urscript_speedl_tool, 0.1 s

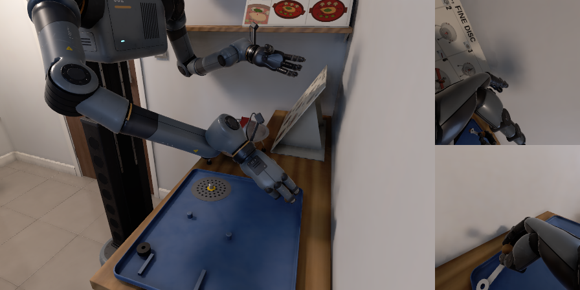R 178 398 531, 61 76 21, 32 1 -95, 18, tips 17 30 123, 25 64 124, 6 66 124, -13 42 57. L 205 113 831, 8 -17 -98, -91 -42 0, 96, tips 17 13 122, 29 -106 123, 6 -107 125, -18 -107 121. Base. Camera 467, 0 45 89, 100 1 0

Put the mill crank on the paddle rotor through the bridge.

speedl(in_tool([0.069, -0.037, -0.085, 0.11, -0.01, -0.14]), a=5) # right
rq_move(247) # right
set_thumb([0.000, 0.000, 0.000]) # right
set_index([0.000, 0.000, 0.000]) # right
set_middle([0.000, 0.000, 0.000]) # right
set_ring([0.000, 0.000, 0.000]) # right
speedl(in_tool([0.000, 0.000, 0.000, 0.00, 0.00, 0.00]), a=5) # left
rq_move(0) # left
set_thumb([0.000, 0.000, 0.000]) # left
set_index([0.000, 0.000, 0.000]) # left
set_middle([0.000, 0.000, 0.000]) # left
set_ring([0.000, 0.000, 0.000]) # left
set_base([0.000, 0.000, 0.00])
